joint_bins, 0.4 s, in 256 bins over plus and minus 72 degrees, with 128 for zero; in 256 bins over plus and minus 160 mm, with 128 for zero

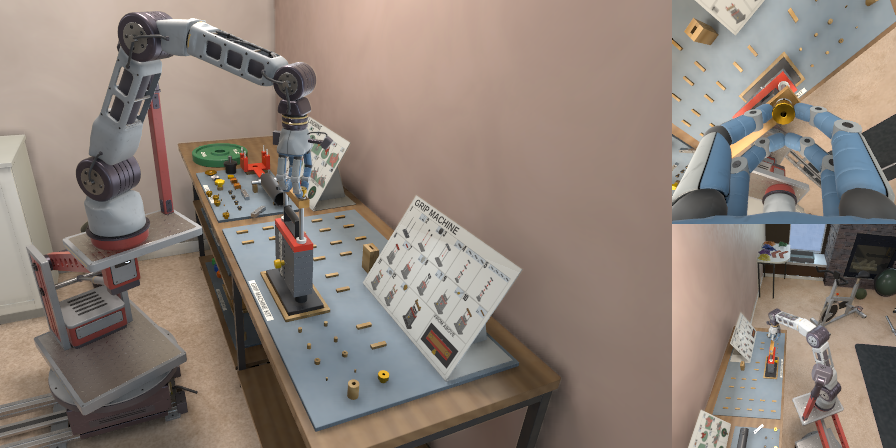R joints -25 22 84 0 74 87, 797 236 355, 0 0 -100, 47 -88 0, 20, tips 18 -18 146, 18 18 147, -18 6 142, -18 -5 142. Torso joints 418. Base. Camera 1613 -484 798, -61 65 -44, 72 70 4

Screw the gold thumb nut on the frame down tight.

126 130 125 128 129 220 10 128 128 128 128 128 128 128 128 128 128 128 128 128 128 128 128
